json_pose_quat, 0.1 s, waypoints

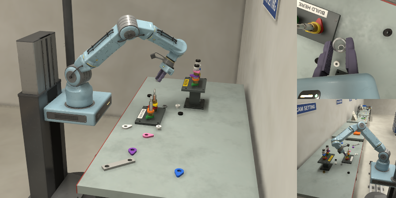R 485 83 158, -50 -28 -82, -51 86 1, 25. Base. Camera 790 -1773 783, -17 91 -37, 98 20 2
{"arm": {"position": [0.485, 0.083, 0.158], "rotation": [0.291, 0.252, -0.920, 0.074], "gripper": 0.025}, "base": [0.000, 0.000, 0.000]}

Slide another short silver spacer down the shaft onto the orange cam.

{"arm": {"position": [0.485, 0.032, 0.171], "rotation": [0.289, 0.247, -0.922, 0.078], "gripper": 0.016}}
